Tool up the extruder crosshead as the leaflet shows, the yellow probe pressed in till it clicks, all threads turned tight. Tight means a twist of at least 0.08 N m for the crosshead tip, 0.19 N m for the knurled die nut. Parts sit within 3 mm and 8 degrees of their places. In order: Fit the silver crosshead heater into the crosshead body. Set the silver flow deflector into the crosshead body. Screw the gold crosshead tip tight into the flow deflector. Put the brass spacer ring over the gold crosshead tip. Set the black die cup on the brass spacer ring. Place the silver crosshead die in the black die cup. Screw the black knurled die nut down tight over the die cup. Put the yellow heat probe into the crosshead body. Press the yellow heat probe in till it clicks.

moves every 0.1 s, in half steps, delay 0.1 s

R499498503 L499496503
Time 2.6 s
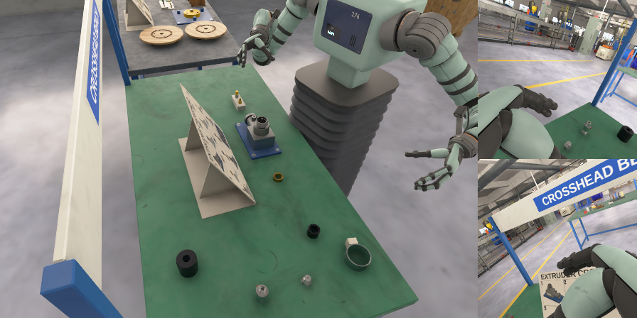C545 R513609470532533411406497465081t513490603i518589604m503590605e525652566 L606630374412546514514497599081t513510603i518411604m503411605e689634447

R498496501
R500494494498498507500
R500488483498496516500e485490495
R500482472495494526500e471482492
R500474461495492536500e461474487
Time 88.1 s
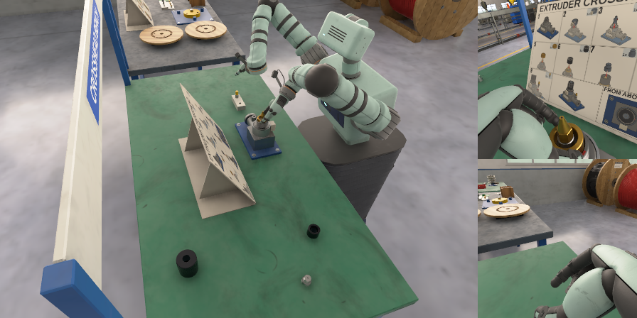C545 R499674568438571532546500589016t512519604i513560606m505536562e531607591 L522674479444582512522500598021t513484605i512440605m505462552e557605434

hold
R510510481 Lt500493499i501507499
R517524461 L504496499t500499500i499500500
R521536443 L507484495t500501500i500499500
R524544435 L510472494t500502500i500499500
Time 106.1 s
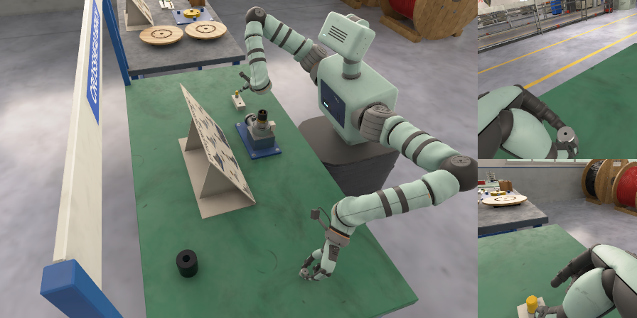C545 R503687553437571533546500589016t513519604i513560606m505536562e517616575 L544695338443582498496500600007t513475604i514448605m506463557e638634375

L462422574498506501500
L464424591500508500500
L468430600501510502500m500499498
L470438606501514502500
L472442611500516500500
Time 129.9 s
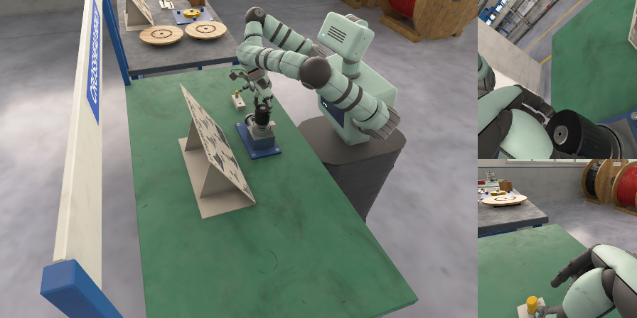C545 R503688554438571532546500589016t512519604i513560606m505536562e517616575 L521664480501600501439500579033t515492605i512430605m505462553e555606447

L503498501499620503500
L503498501501618502500
L503498501501618502500
L504498500501618502500
L504498500501620502500
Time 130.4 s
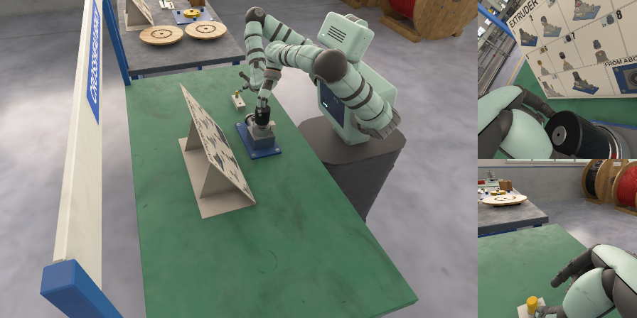C545 R503688554438571532546500589016t512519604i513560606m505536562e517616575 L521664480500600500545500589033t513492605i512430605m505462553e562597440

L504498500502620499500e514520396
L504498500502618499500
L504500499503618501500
L506500498502618499500
L504498499502600499500
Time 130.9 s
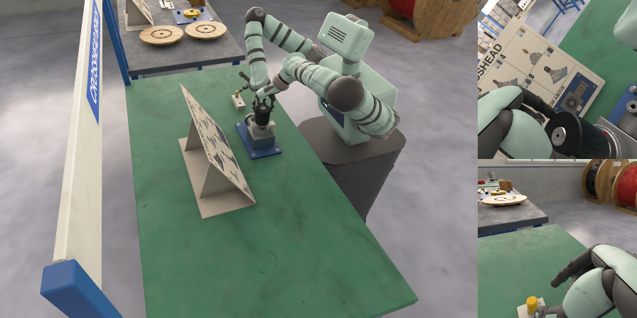C545 R503688554437571532546500589016t512519604i513560606m505536562e517616575 L521664480500600499600500498033t512492605i512430605m505462553e567602413

L504498499503570501500
L504498499503540501500
L502498499502516499500
hold
hold
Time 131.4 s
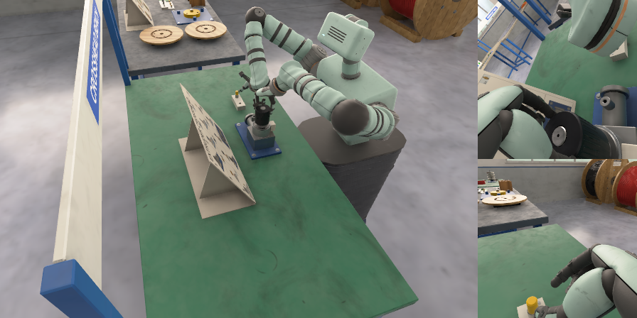C545 R503688554438571532546500589016t513519604i513560606m505536562e517616575 L521664480500600500589500454033t512492605i512430605m505462553e569611401

L502498499500506500500t500482498i503521497
L502498499500512500500t500494500i501507500
Lt500501500i500499500
L504498500502500499500t500501500i499499500
L504498500500480500500t499501500i499498500
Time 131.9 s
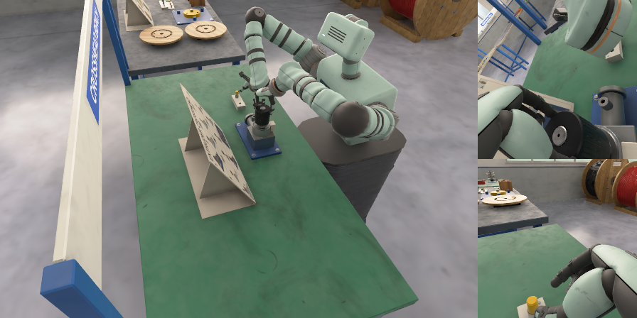C545 R503688554438571532546500589016t513519604i513560606m505536562e517616575 L521664480500600500586500450036t512494605i513428605m505462553e570612400

L502498499500456500500t500502500i500498500
L503498501499424498500t500505500i500496500m500500501
L503498501499398498500t501503500i500496500m500501505
L503496501498386501500i500498500m500500505
L503496501498382501500m500500505
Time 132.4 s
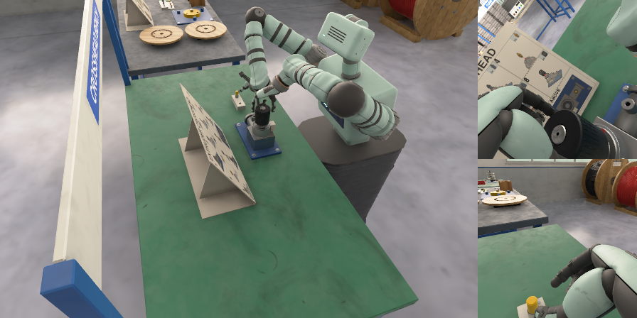C545 R503687554438571533546500589016t512519604i513560606m505536562e517616575 L521664480501600501599499512042t512498605i512423606m505463556e567604411

L503496501498380501500i500501500m500500505
L502496499496382501500t500499500
L502498499498382501500
L502498499498382501500m500500501
L504498499498384501500m500500501
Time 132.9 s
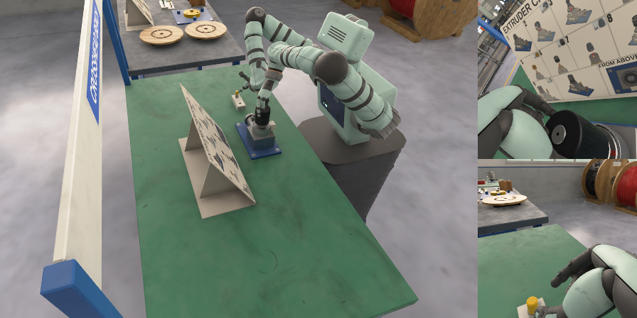C545 R503688554438571532546500589016t512519604i513560606m505536562e517616575 L521664480500600501531499595041t513498605i512424606m505463561e562598438

L504496499500386500500
L504496499500386500500
L504498499500384500500
L502498499500384500500
L502498499500384500500e464558450
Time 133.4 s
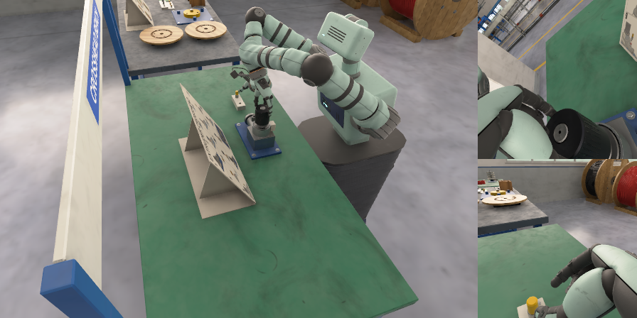C545 R503688554438571532546500589016t512519604i513560606m505536562e517616575 L521664481500600500428500569041t513497605i512424606m505463562e556605448

L503498497500386500500
L504500494500386500500
L505500496500384500500
L504498499500382500500
L504496499503384501500
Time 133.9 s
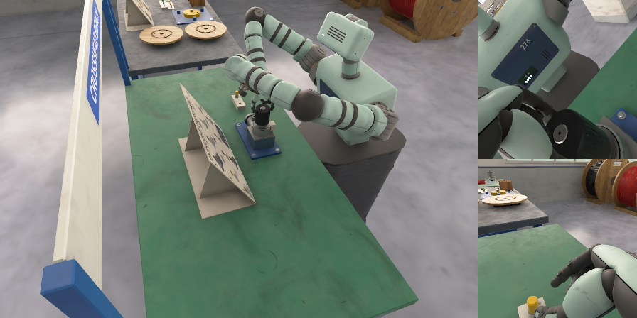C545 R503688554438571532546500589016t512519604i513560606m505536562e517616575 L521664480500600499406500467041t513497605i512424606m505463562e549621427

L504496500503384501500
L504496500501382502500
L504496500501386502500t500498500i500502500
L504496500503412501500t500496500i500504500e542490447
L503496501503442503500
